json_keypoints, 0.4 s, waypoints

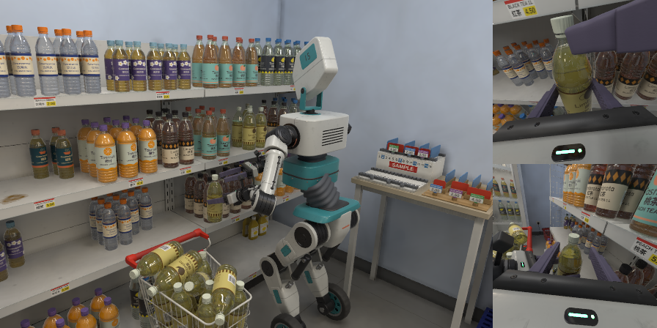R 389 263 842, 39 90 -20, 92 -39 0, 75. L 403 311 727, 91 21 -36, 23 -97 0, 79. Base. Camera -948 1375 1423, 70 -66 -28, -68 -73 3
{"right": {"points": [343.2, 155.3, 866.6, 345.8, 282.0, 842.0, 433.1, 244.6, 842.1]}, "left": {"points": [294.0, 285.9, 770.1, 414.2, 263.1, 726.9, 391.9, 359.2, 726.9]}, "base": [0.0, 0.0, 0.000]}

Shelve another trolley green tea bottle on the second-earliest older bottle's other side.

{"right": {"points": [370.0, 223.9, 866.5, 373.3, 350.6, 842.4, 460.3, 312.6, 841.6]}, "left": {"points": [293.2, 285.4, 771.9, 412.7, 267.2, 729.7, 392.5, 354.3, 729.7]}, "base": [0.0, 0.1, 0.000]}
